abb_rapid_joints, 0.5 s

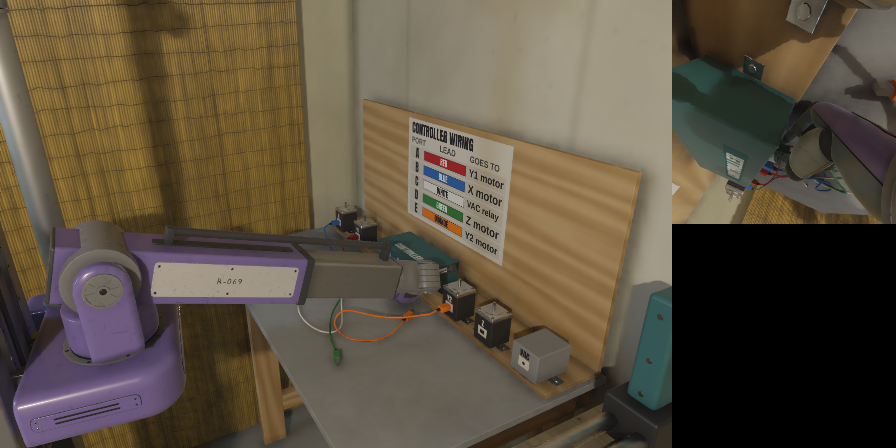R joints -9 72 199 59 -67 87, 730 297 45, 16 99 3, -4 4 -100, 0, tips 13 39 121, 16 61 122, 7 33 70, -8 28 64, -17 31 56. Torso joints 709. Base. Camera 195 -793 716, 28 88 -39, 95 -32 -4
MoveAbsJ [-8.6,72.1,198.6,58.7,-67.1,86.6], vmax, fine, tool0;
g_MoveTo 0.0;
Set_thumb [13.4,39.2,120.7];
Set_index [15.8,61.4,122.1];
Set_middle [7.1,32.6,69.8];
Set_ring [-7.6,28.5,64.2];
Set_little [-16.6,31.4,56.5];
Set_torso [709.0];
Set_base [0.0,0.0,0.0];

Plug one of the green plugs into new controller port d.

MoveAbsJ [-8.7,72.1,195.9,59.1,-66.5,86.3], vmax, fine, tool0;
g_MoveTo 0.4;
Set_thumb [20.4,72.2,100.7];
Set_index [24.2,22.7,102.8];
Set_middle [7.1,32.6,69.5];
Set_ring [-7.8,28.6,63.4];
Set_little [-16.3,30.9,57.3];
Set_base [0.1,0.1,0.0];
